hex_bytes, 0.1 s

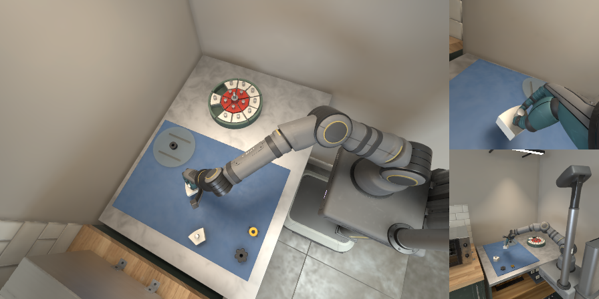R -204 753 158, -25 94 -23, -67 0 74, 3, tips 12 28 105, 13 51 105, 6 37 56. Base. Camera 855, -10 93 36, 99 10 0

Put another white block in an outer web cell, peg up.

71389B79F8178017B6FFF800800800800800800800800800800800800
